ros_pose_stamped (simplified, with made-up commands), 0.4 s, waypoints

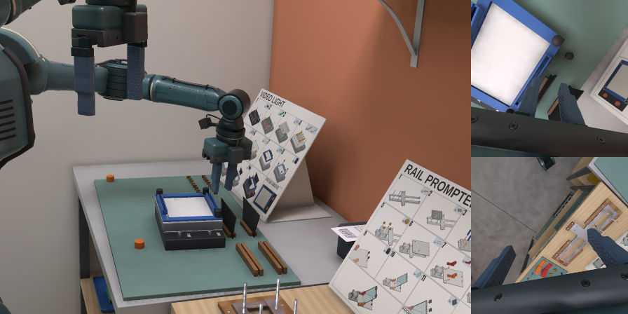R 333 -270 444, 0 0 -100, 43 90 0, 110. L 521 375 108, -10 11 -99, 87 50 -3, 28. Base. Camera 431 -1147 620, 8 96 -28, 100 -7 4
right_pose: {position: {x: 0.3326, y: -0.2696, z: 0.4442}, orientation: {x: 0.218, y: 0.976, z: -0.001, w: 0.002}}
right_gripper: {position: 0.1100}
left_pose: {position: {x: 0.5214, y: 0.3753, z: 0.1083}, orientation: {x: -0.500, y: -0.863, z: -0.025, w: 0.071}}
left_gripper: {position: 0.0279}
base: {forward: 0.0000, left: 0.0000, turn_left: 0.000}

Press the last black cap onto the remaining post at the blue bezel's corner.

right_pose: {position: {x: 0.3327, y: -0.2696, z: 0.4441}, orientation: {x: 0.218, y: 0.976, z: -0.001, w: 0.002}}
left_pose: {position: {x: 0.5272, y: 0.4284, z: 0.0737}, orientation: {x: -0.408, y: -0.905, z: -0.048, w: 0.108}}
base: {forward: -0.0001, left: 0.0000, turn_left: 0.000}
